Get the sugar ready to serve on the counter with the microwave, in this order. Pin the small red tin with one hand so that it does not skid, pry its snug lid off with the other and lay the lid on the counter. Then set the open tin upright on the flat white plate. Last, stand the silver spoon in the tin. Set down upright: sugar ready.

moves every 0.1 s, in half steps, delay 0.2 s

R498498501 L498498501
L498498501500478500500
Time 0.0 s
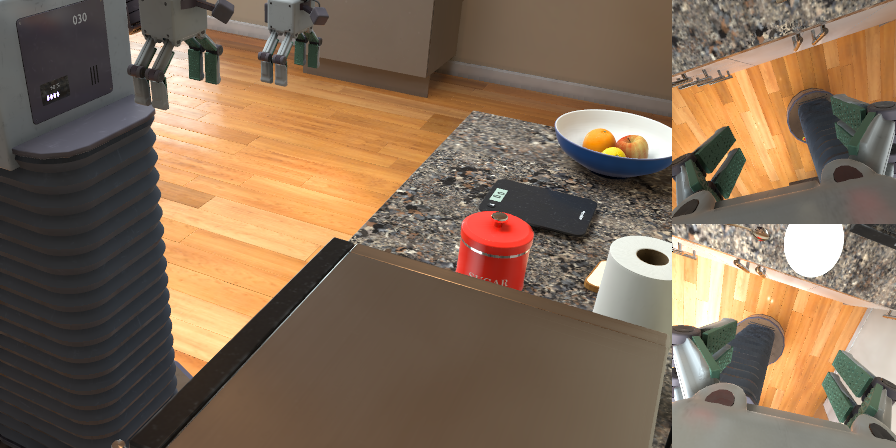C530 R448599503500600500456500410112e360560458 L484619585499600499455499411112e471578684

L496496501500444500500
L496496501500422500500
L498496501500416500500e497488497
L498498501500418500500
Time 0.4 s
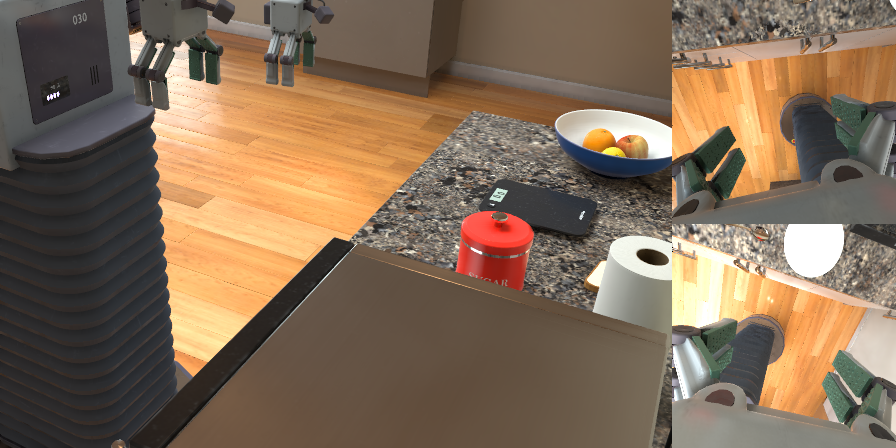C530 R448599503500600500456500410112e360560458 L484619585499600499480499402112e471578684

R496496501 L496498499500416500500
L496498501500416500500e498488494
L498496501500416500500
L498496501500416500500
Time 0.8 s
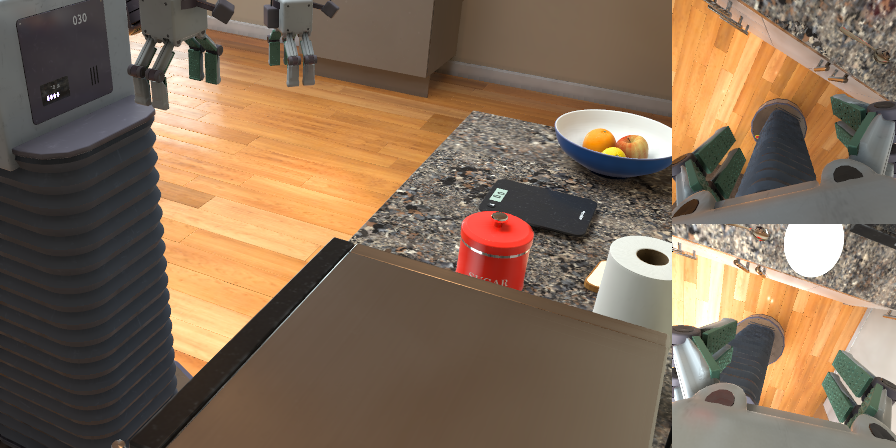C530 R448598503500600500456500410112e360560458 L484619585499600499541500409112e470577685

L498498501500414500500
L498498501500416500500e496486495
L496496501500416500500
L496496501500416500500
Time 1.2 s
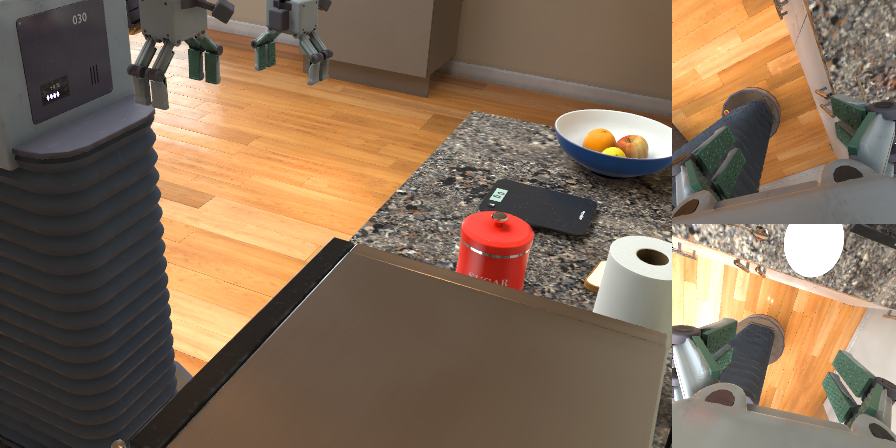C530 R448599503500600500456500410112e360559458 L485619585499600499586500450112e470575685

L496498501500416500500
L498496501500414500500e496486495
L498496501500416500500
L498496501500416500500
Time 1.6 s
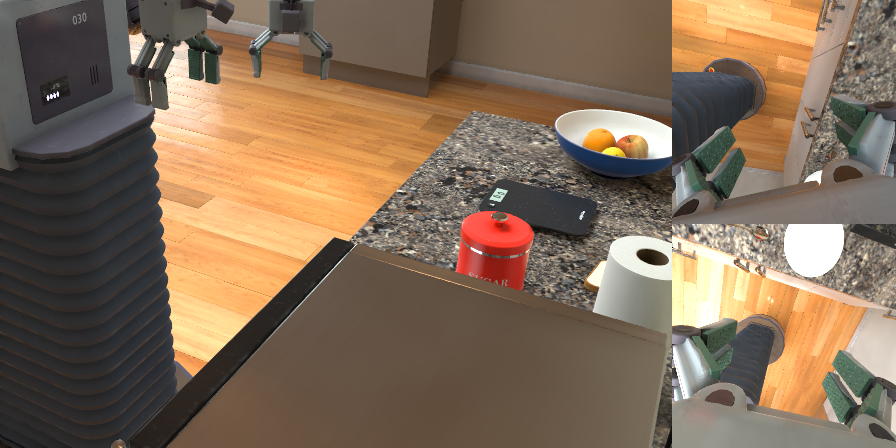C530 R448598503500600500456500410112e360560458 L484619585499600499600501510112e469572685

L496498501500416500500e496486495
L496498501500432500500
L498496499500464500500
L498498501
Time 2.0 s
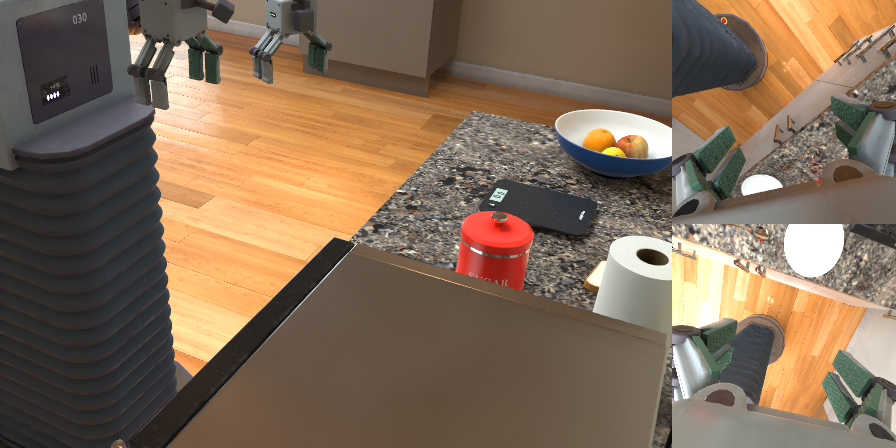C530 R448598503500600500456500410112e360559458 L484619585499600499575501566112e467569685

hold
hold
hold
hold
L494494500
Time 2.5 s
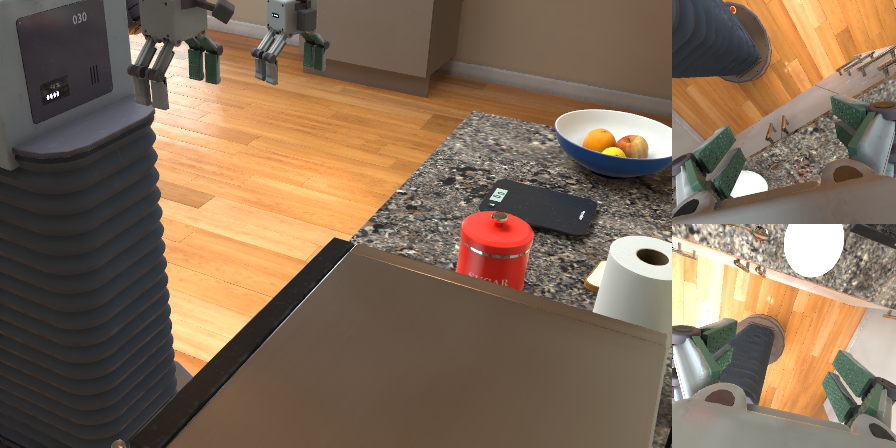C530 R448599503500600500456500410112e360559458 L485619585499600499569501572112e467569685

hold
hold
hold
L507502494495492504500
L514508485490484509500
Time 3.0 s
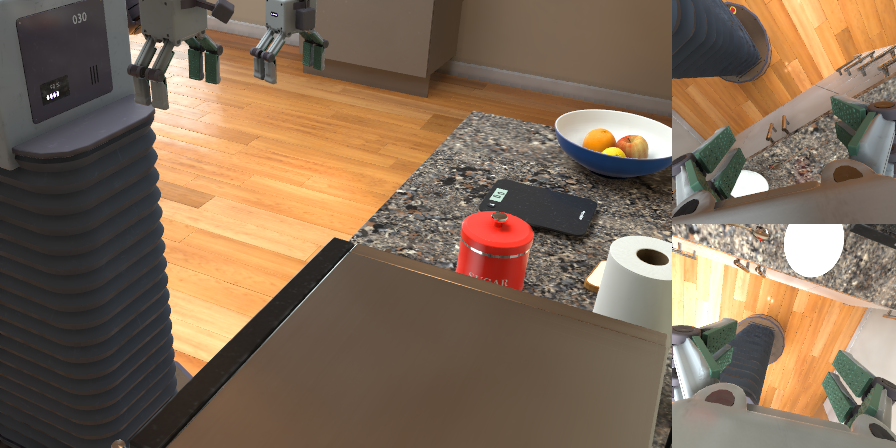C530 R448598503500600500456500410112e360559458 L484619585499600499569501572112e467568685

L520514477486478515500
L523518472482474518500
L525518472482472518500
L525518472482472518500
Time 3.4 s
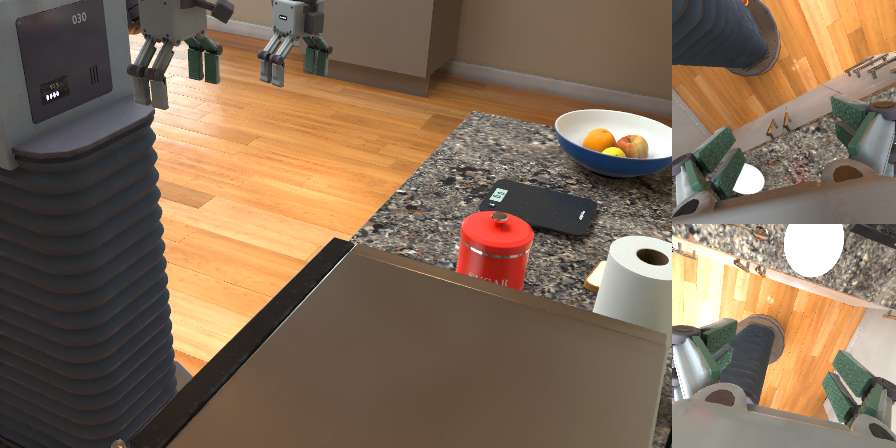C530 R448598503500600500456500410112e360559458 L487621582493599493561510578112e468570685

L524516470480472518500
L524516470480472518500
L525516472480470518500
L525518472482470518500
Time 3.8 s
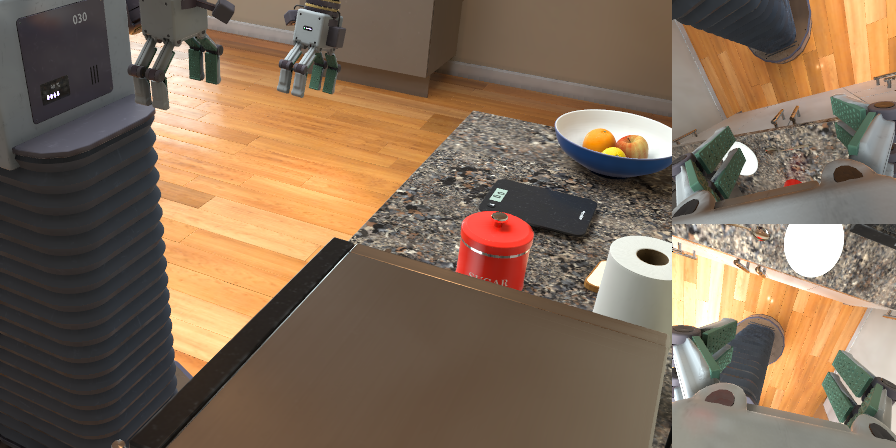C530 R448599503500600500456500410112e360559458 L493625575482596478542528587112e470575684

L524518470482472518500e507516496
L526518469480472517500
L524516470480472517500
L525516472480470518500
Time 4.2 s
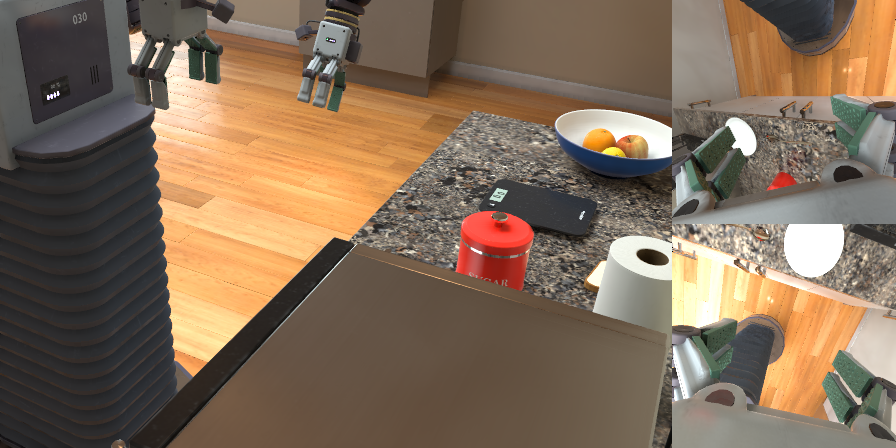C530 R448598503500600500456500410112e360559458 L499629569476589461517544588112e472580684

L525516472482472518500
L527516471482472518500
L526516469480472518500
L524516470480470518500
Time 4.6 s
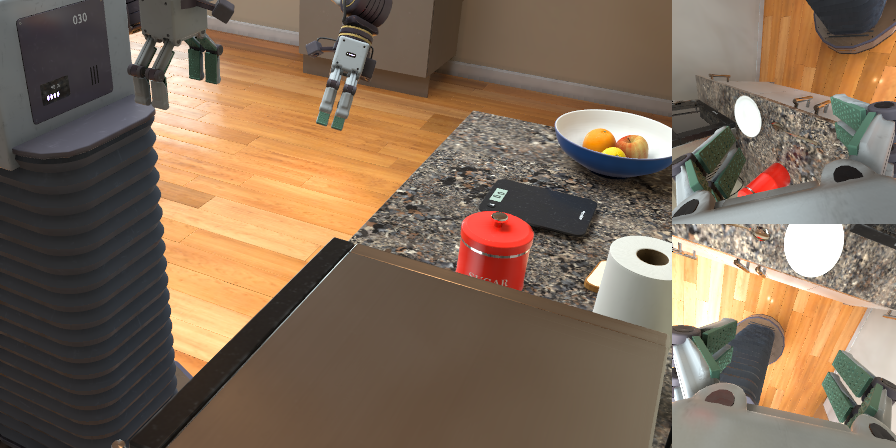C530 R448598503500600500456500410112e360560458 L505634562474579444492556583112e473584685

L525516472480470518500
L525516474482472516500
L525516472482472516500
L523516472480472518500
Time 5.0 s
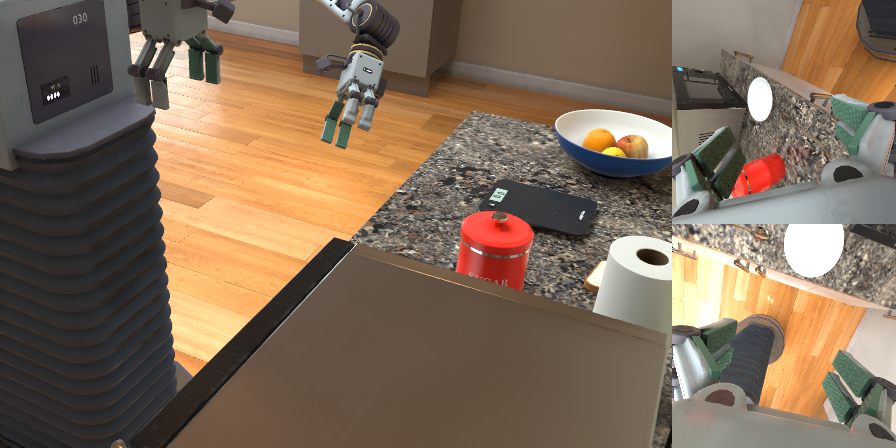C530 R448598503500600500456500410112e360559458 L511638556477567429467563570112e474590685

L523516472480470518500
L523516472482470518500
L523514472482472518500
L523516472480472518500
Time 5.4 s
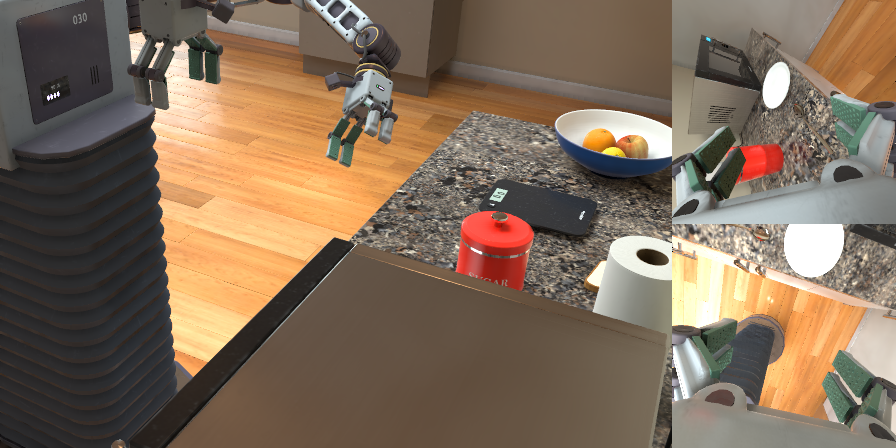C530 R448598503500600500456500410112e360560458 L517642550485554417445565552112e475595685

L525516474480470518500
L525516474480470518500
L524514474482472516500
L524516474482472518500
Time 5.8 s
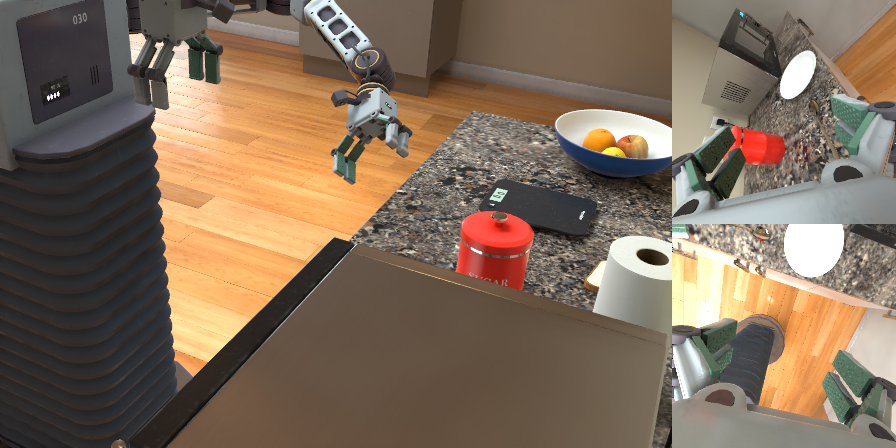C530 R448598503500600500456500410112e360560458 L522645545495542410429562533112e476601684

L524514474482472518500
L524516474480470518500
L522516475480470517500
L522516475480472518500
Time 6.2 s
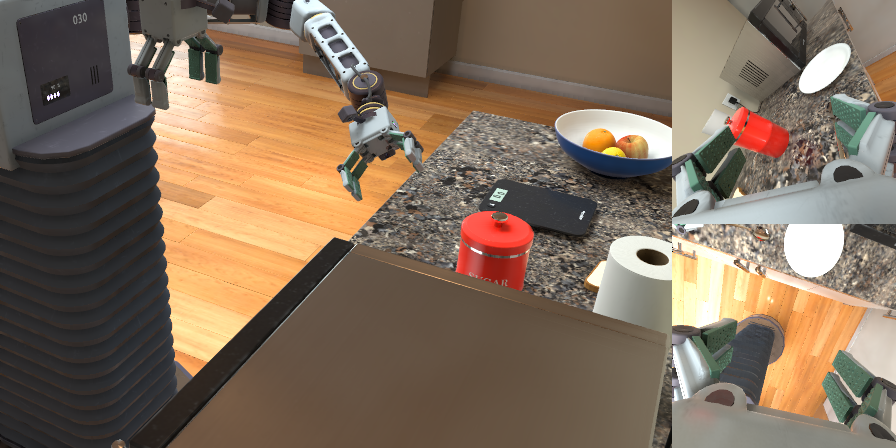C530 R448598503500600500456500410112e360559458 L529650538512530405415553506112e477609681

L524514474482472518500
L524514474482472518500
L524516476482470518500
L524516476480470518500
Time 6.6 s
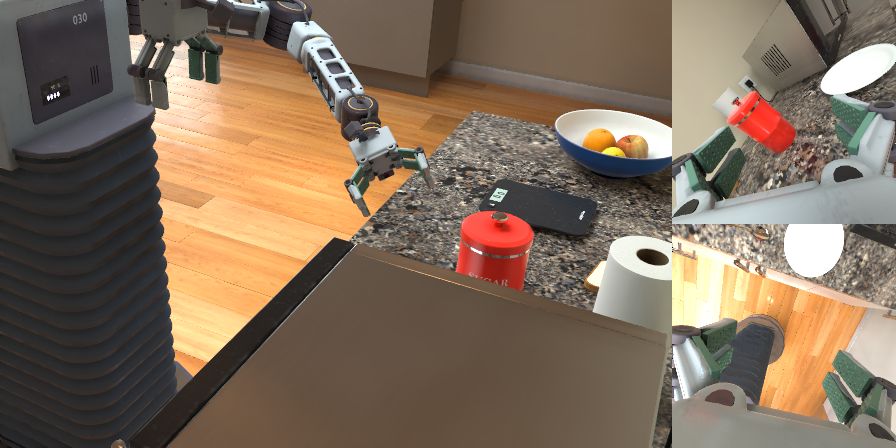C530 R448598503500600500456500410112e360560458 L534654533529520406410540481112e477621677

L522514475480470517500
L522516477482472516500
L524514476482472518500
L526514475482472518500
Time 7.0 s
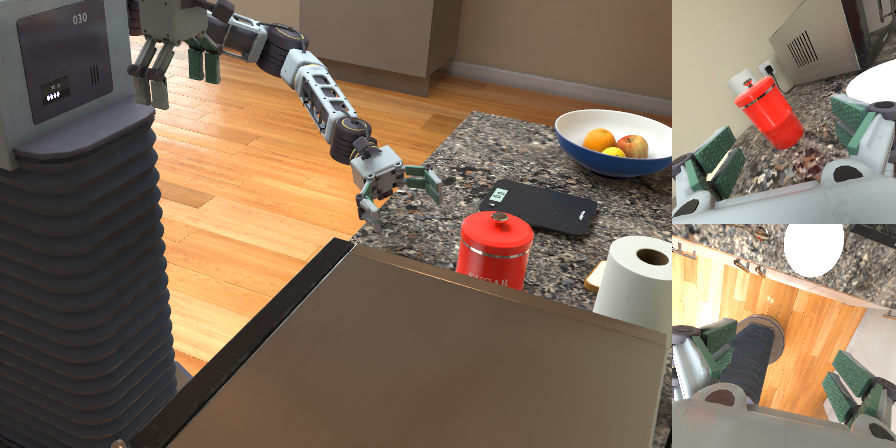C530 R448598503500600500456500410112e360559458 L540658528544513411412525460112e474636671

L525514472484474515500
L527510471485478513500
L526502469490486507500
L523498472
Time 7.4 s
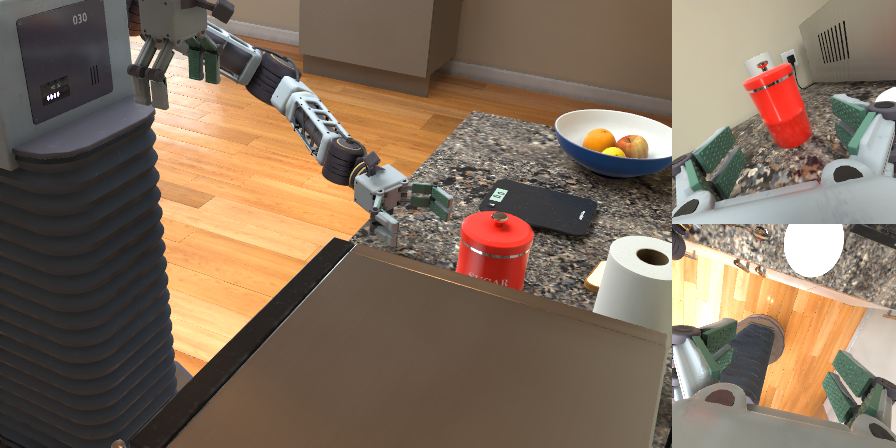C530 R448598503500600500456500410112e360559458 L546663523561510421421505439112e470650660

L513496481
hold
hold
hold
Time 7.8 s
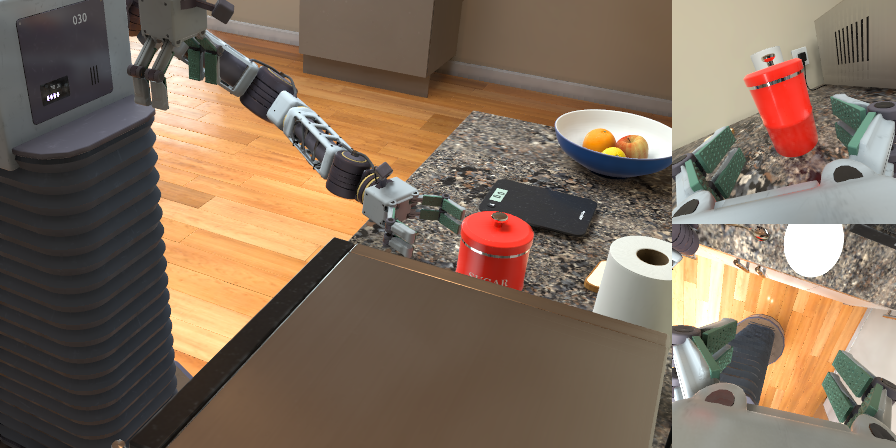C530 R448599503500600500456500410112e360559458 L551664517565509425425500434112e468654651

hold
hold
R498498501
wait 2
L519494480
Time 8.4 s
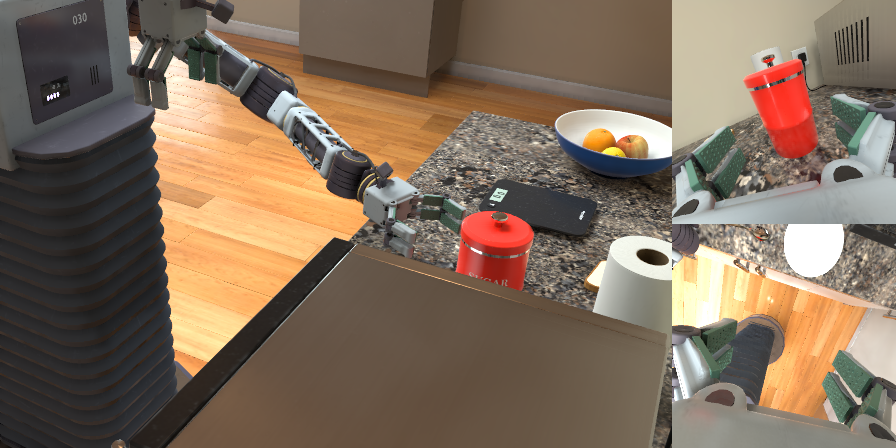C530 R448599503500600500456500410112e360560458 L551664517566509425425500434112e469654651

L541494456500498500500
L551494441
L554496438
L550494443
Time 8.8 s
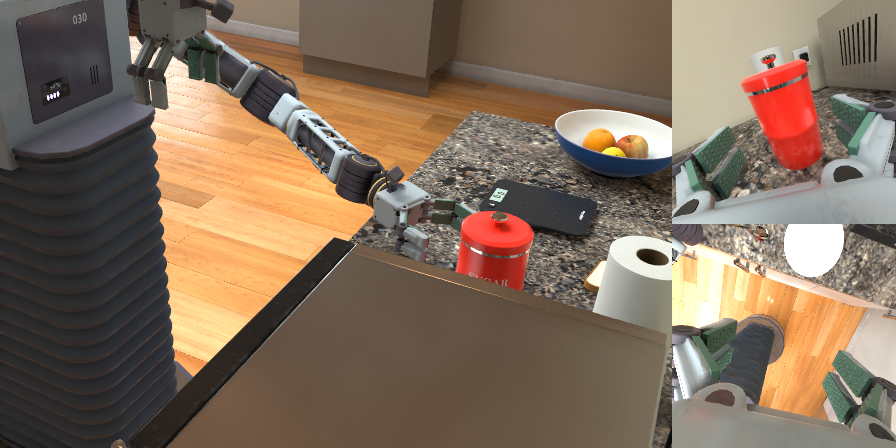C530 R448598503500600500456500410112e360560458 L556663512566508425425500434112e469653644

L541494450
L536494460
L531494465
L527496471
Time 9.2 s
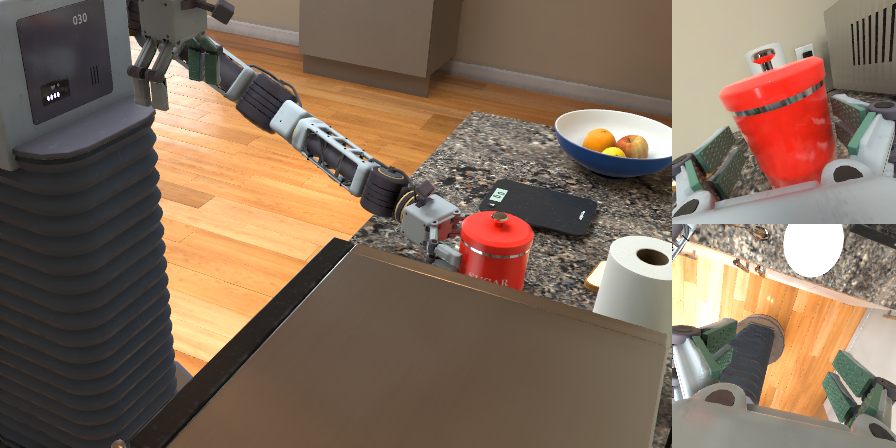C530 R448599503500600500456500410112e360560458 L568663499566508425425500434112e469649625

L522496475500498500500
L510498484
hold
hold
